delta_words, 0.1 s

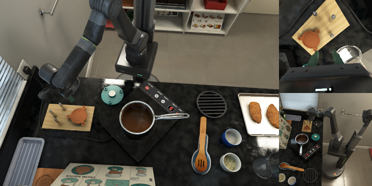R -356 883 431, 0 100 0, -78 0 62, 46. Base. Camera 1010, 2 89 46, 100 -3 0

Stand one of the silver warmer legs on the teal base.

R left 33 up 1 near 12 tipaway 0 B500500500
